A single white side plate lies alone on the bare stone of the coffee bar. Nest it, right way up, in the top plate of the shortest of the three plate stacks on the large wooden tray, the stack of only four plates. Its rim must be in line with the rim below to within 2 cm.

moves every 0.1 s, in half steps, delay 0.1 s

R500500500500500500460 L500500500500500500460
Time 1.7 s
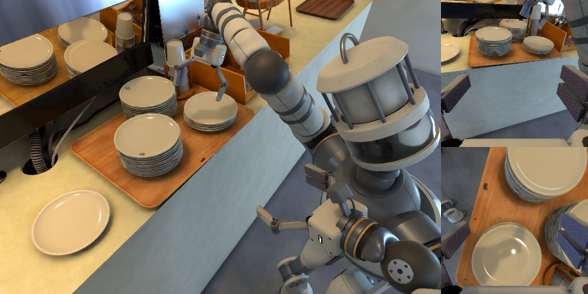C545 R488622433472590468409485539120e528579389 L535614340445532577579492560120e596605235

R500498498501498504460 L490504499496500502460
R498496496501494510460 L474508499489502507460e470504504
R495494493502488518500 L450516500481502510500e451502508
R493492489503484526460 L429524499474502515460
R492490487504482532460 L419528498468502520460
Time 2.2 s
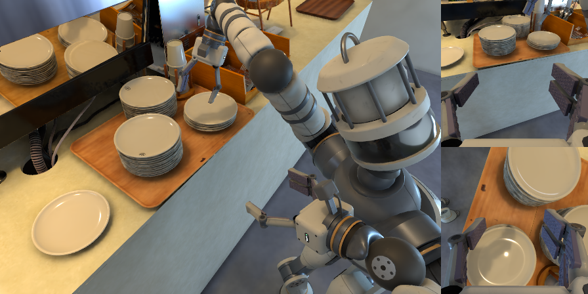C545 R487621432465588467409476533080e530578389 L527616340444536575580502559090e591606236

R492486487506482533460 L417528498467502522460
R492488485506480533460e516494486 L415528497464502521460
R492490483504480532460e502504488 L415528497464502521476
R492492483504480532473e501504490 L415528497466502520500
R490492485504480532500 L415528499467502522500
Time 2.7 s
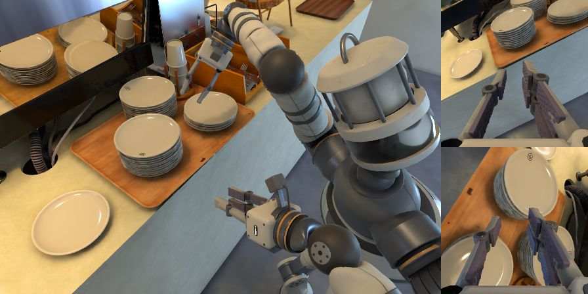C545 R485618428447576463415449516040e535576385 L506624340439546564579533551024e577602243

R492494485504480532500e508496497 L415528497467502522500
R492496483504480532500e498504496 L415530497465502523500
R492496483504482532500e494506497 L415530497467502522500
R490496483504480532500e500498502 L415530499467502522500
R492498483504480532500e505494507 L415530499466502520500
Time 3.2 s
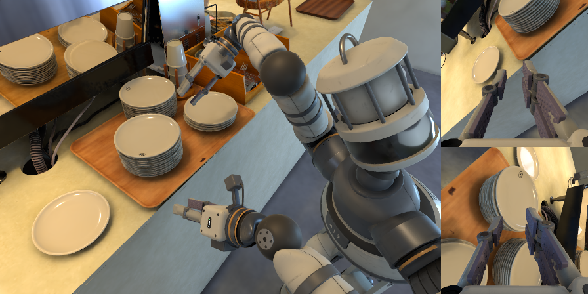C545 R483617424434561456432427501034e535577384 L485631339432551552572560535024e564601253

R492500483504480532500e505492511 L415530499464502521500
R492502483504480532500e502494514 L415532499465502523500e460494553
R492502483504480532500 L417532498467502522500
R494504483504480532500 L417534500467502522500
R494504483504480534500 L417534500467502522500
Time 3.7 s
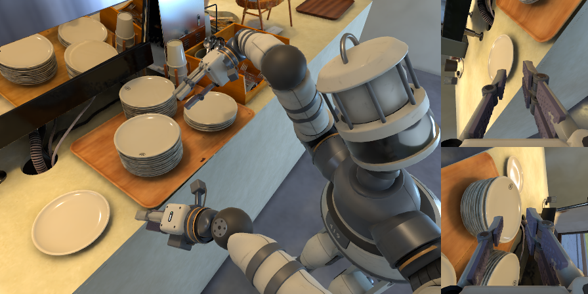C545 R480617419428543446456411487034e536575387 L463639340424552539560579512024e553601266

R494506487504484530500 L424536502467502522500
R495504491505488522500 L432534503470502520500
R497502494503492512500 L444530503474502515500
R500500498501496506500 L460526503481502512500
L478516503489500509500
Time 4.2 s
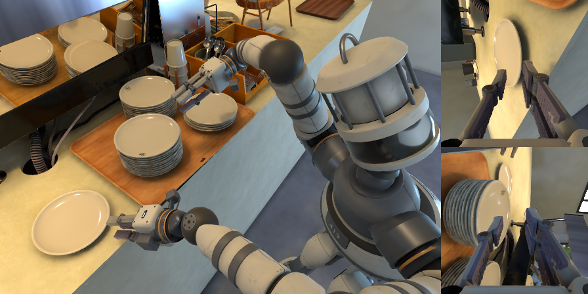C545 R479618417427531439477405480034e535574391 L446648341417548528547587489024e544606279

hold
L498500500
L500500498500500500500
hold
hold
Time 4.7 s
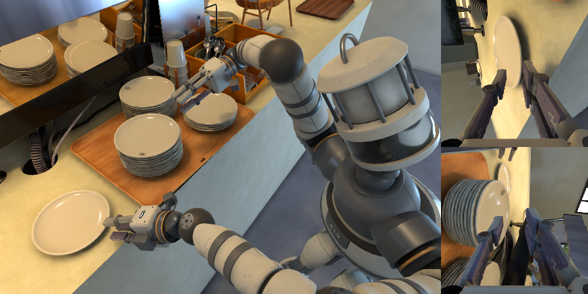C545 R479618417427530438477405480034e535574392 L444650341416547527545588486024e542608282

L490512503501500504500
L481526506503500510500
L471536510503500512500
L467530508503500512500
R500500500 L467520510503500508500
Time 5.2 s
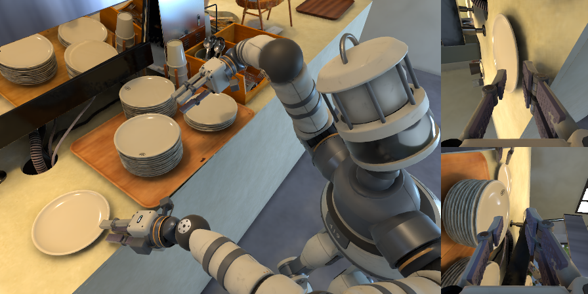C545 R479618417427530439477405480034e535574392 L440655342413542527540591488024e540614282

L469512510
L473504507
L479502507
L483502506
L486502504
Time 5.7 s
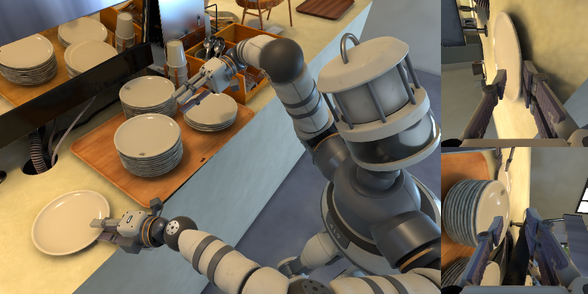C545 R479618417427530439477405480034e535574392 L433657344412539528537592489023e537619288

hold
hold
hold
L498502500500500500476
hold
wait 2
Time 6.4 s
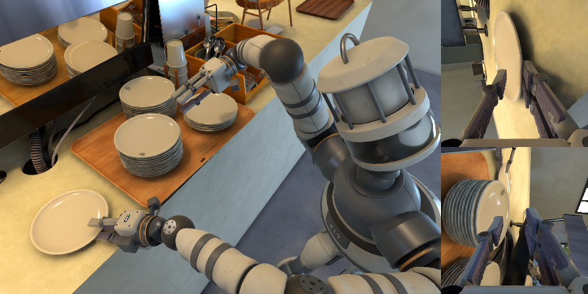C545 R479618417427530438477405480034e535574392 L432657345412539528538592488019e536619290

L498496500
hold
hold
L500492500
L500482500
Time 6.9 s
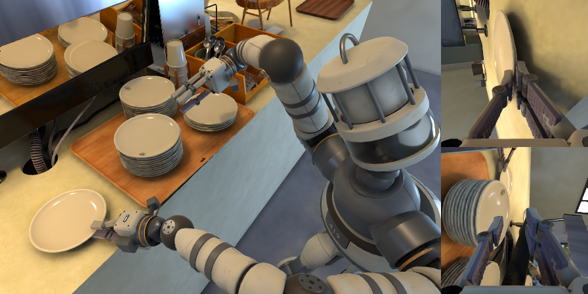C545 R479618417427530438477405480034e535574392 L432657345412539528538592488003e536619290

L502466500
L504454501
L506442503
L507436505
L509434507
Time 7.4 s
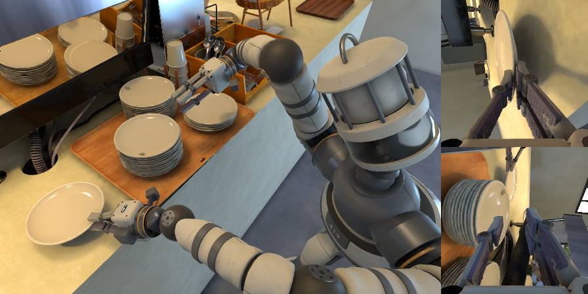C545 R479618417427530438477405480034e535574392 L433647345413540527538592488003e538613291

L511436507
L513446506
L511458507
L504476503
hold
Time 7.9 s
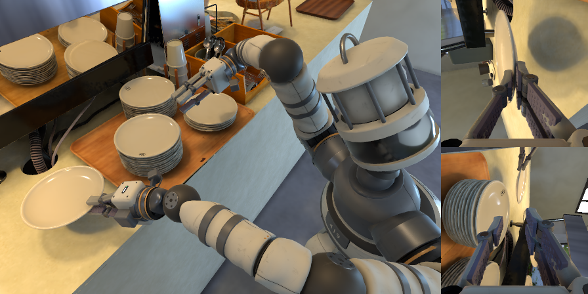C545 R479618417427530438477405480034e535574392 L436634347413540527538592488003e541604292

hold
L498498500501500504500
hold
L500498500
hold
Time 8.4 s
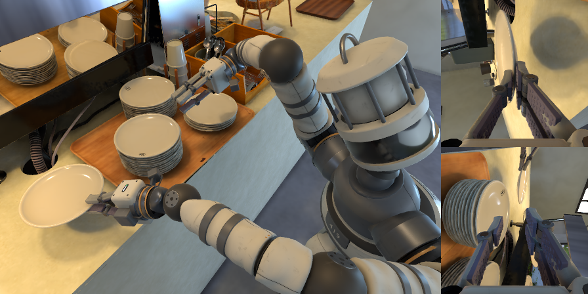C545 R479618417427530438477405480034e535574392 L436633347412539527537592488003e542604292

L504490503502502502500
L512476513502506504500
L528460527502510504500
L544454543501514506500e515474490
L560456561501518506500e517472490
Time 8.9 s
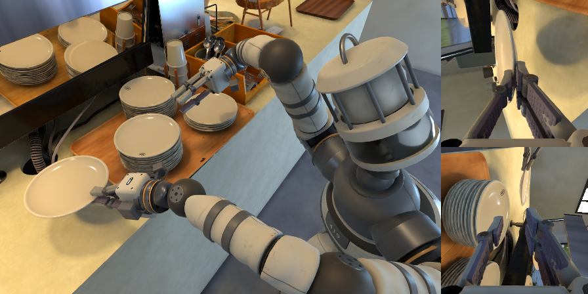C545 R479618417427530438477405480034e535574392 L440628350413538532536593487003e543601291

L574468575503520506500e517474490
Re496502497 L581478582505522507500e515480492
L586488586505524507500e509488493
L581496580503522506500e503498496
L572496572503520506500
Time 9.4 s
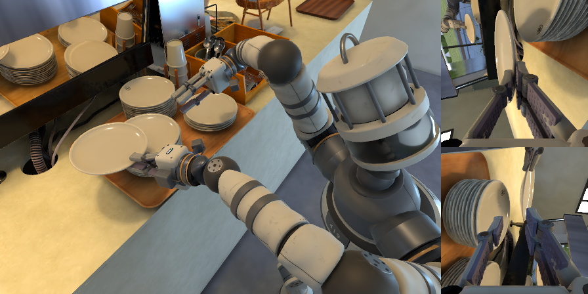C545 R479618417427530438477405480034e534575391 L460622369419533548528595484003e547595289

L558500557502516504500
L539498539502512504500
L523498525
L511498511
hold
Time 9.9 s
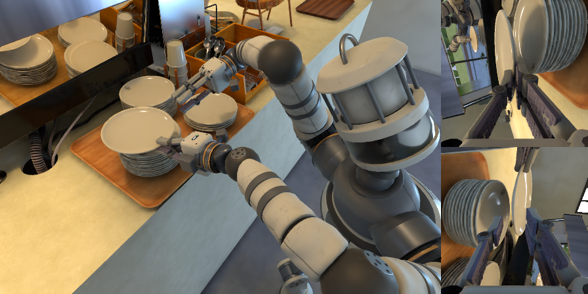C545 R479618417427530438477405480034e534575391 L471622381423531556525595482003e547595289

hold
hold
R487510490498498500500
R473518477496498502500
R464520470 L498500500
R466516468
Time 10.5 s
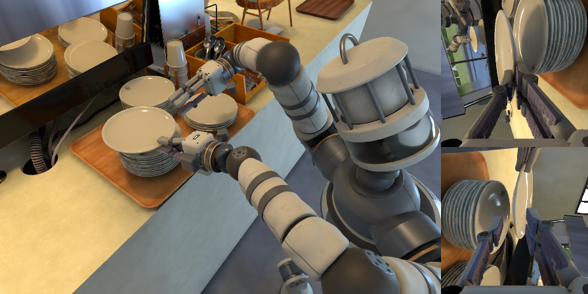C545 R477620415428529437478404481034e533576391 L471622381423531556525595482003e547595289

R472512473
R479508480
R489504491
hold
hold
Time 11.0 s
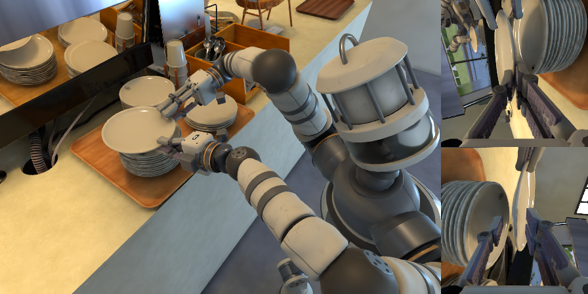C545 R470623409428528437478404482034e531578387 L471622381423531556525595482003e547595289

R502500500498500500466
hold
R500498500500500500500
hold
hold
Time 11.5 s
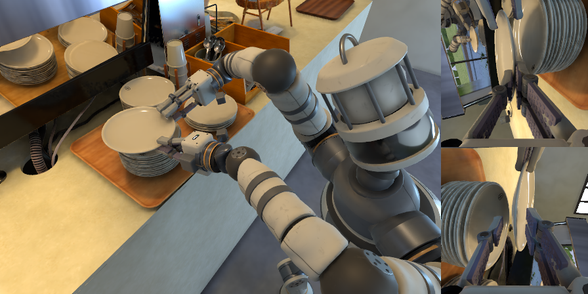C545 R470623409427528437478404482034e531578388 L471622381423531556525595482003e547595289

hold
hold
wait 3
L500498500502500500528
hold
hold
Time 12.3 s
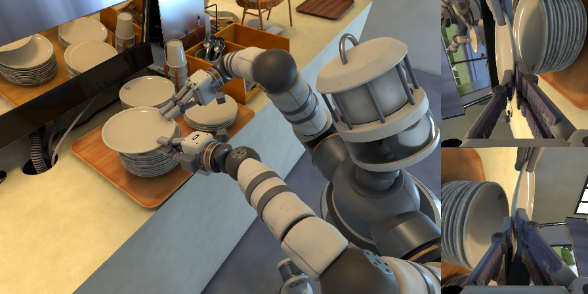C545 R470623409427528437478404482005e532578387 L471622381423531556525595482003e547595289

hold
hold
hold
hold
hold
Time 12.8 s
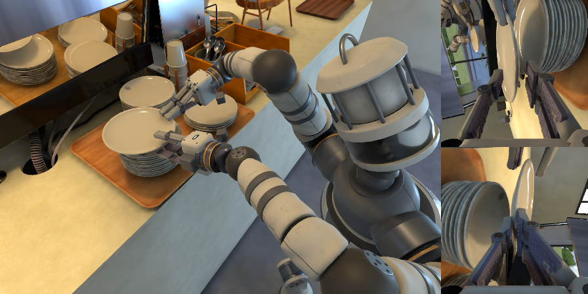C545 R470623409428529437478404482005e531578387 L471622381423530556525595482034e547595289

L507498495
L519494488
R507498505498502502500e496502499 L531488478
R518496518500506500500 L543484470
R535496534500512498500 L544482468
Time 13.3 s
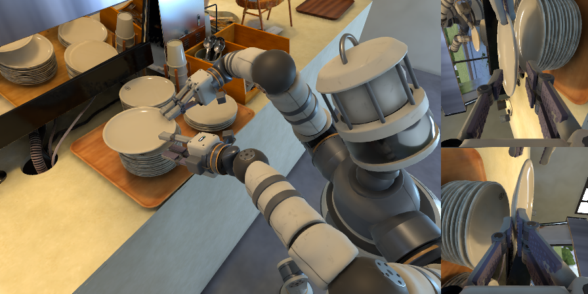C545 R471623410427529438478404482005e531578387 L475620377423530556524595483034e549594286

R548496548502518498500 L542484468
R563496565502524498500e520482516 L535486475
R574498577501528496500e517484522 L524492483
R581500582501532496500e510488529 L513496490
R583502584501532496500e504490534
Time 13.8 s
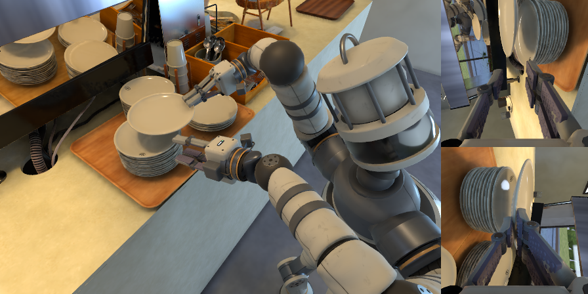C545 R486622425418533454471405485005e535574390 L484617371423530556524595483034e554590277

R585502584501532496500e499492540 L502498498
R587508582501532494500e494496549
R586514578503532494500e493500557
R588524575503532496500e488502568
R577538565501526496500e486510582
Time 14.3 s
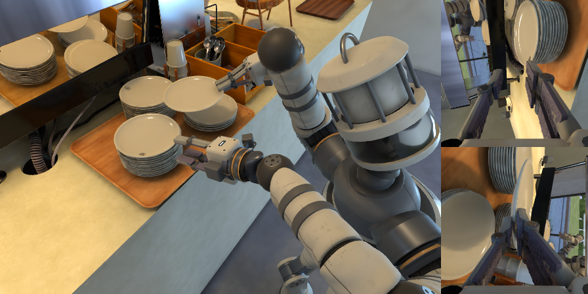C545 R508624446410538480463407492005e535573401 L484617371423530556525595483034e555590277

R559552553500516498500e484518595
R536560542502508498500e483522591
R516556528e487524572
R504546516500502498500e490518548
R501536506499502494500e489516522
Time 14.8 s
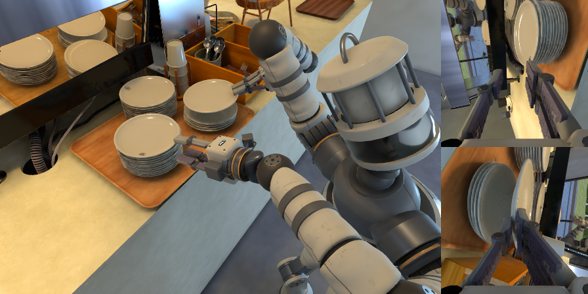C545 R519637457409540490460408495005e532577422 L484617371423530556525595483034e555590277

R499526504501500492500
R496522502501500492500
R496516502501500494500
R498512500
R500506500500500498500
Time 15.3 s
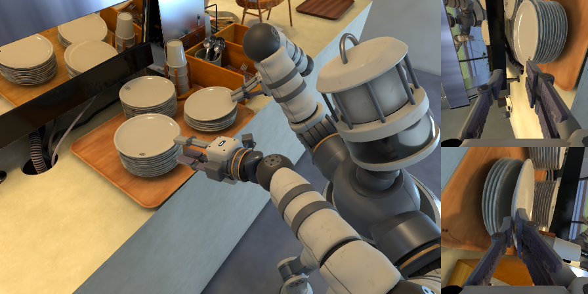C545 R518643458412546490454411495005e529580424 L484617371423530556525595482034e555590277

R500504500
hold
hold
hold
R500500500500500500510
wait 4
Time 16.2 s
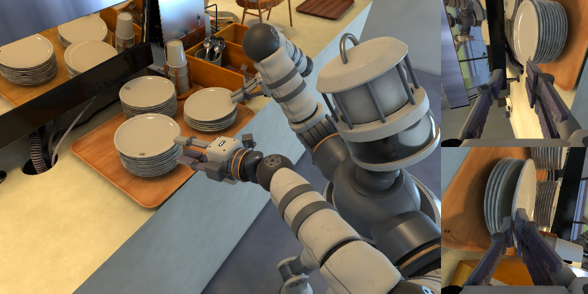C545 R518644458412546490454411495005e529580424 L484617371423530556525595483034e555590277

hold
R502498500501500494500
R504498501502500484500
R506496501503500477500 L500500500
R506496499503500475500
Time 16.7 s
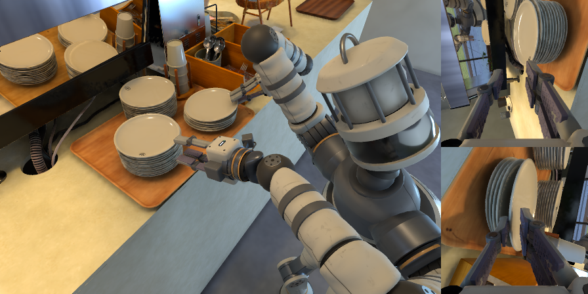C545 R519644458414551491449414495016e527580422 L484617371423530556525595482034e555590277

R508500501503500479500
R510506501e489508493
R514510502e498504514
R516514502
R523510503
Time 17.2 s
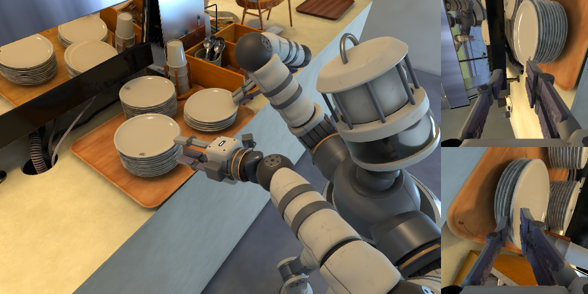C545 R521645458422562492438422493016e523582418 L484617371423530556525595483034e555590277

R531500502
R541480505500500498540
R551458506499500494540e521486507
R555438507501500490540e523480493
R551426506500498488540e537466471
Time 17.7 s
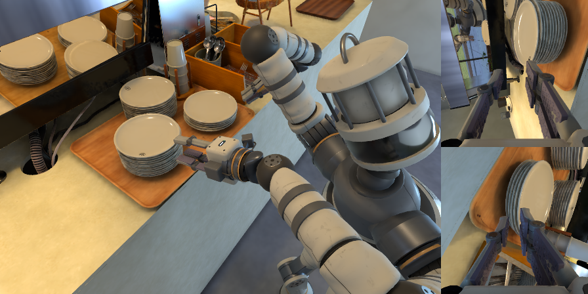C545 R530642459423563492437422493018e528580422 L484617371423530556525595483034e555590277

R541428505500498486534e536468465
R529442502500500488500e521482473
R514464502501500492500
R506484501
hold
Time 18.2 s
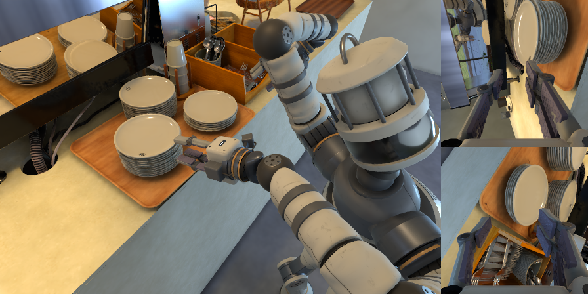C545 R539627460430571492430429492070e534574416 L484617371423530556525595483034e555590277

hold
hold
hold
hold
hold
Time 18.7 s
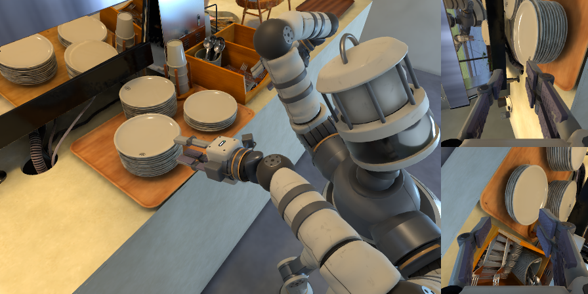C545 R540626460430571492429430492070e534574416 L484617371423530556525595483034e555590277

hold
hold
hold
hold
hold
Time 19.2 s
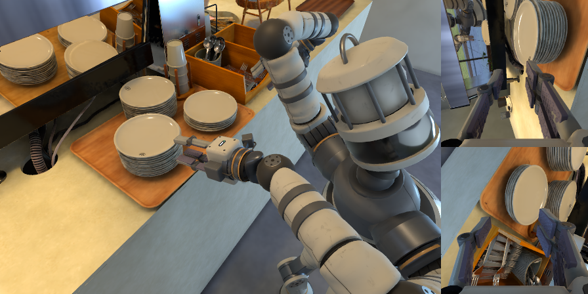C545 R540626460430571492429430492070e534574416 L484617371423530556525595483034e555590277

done
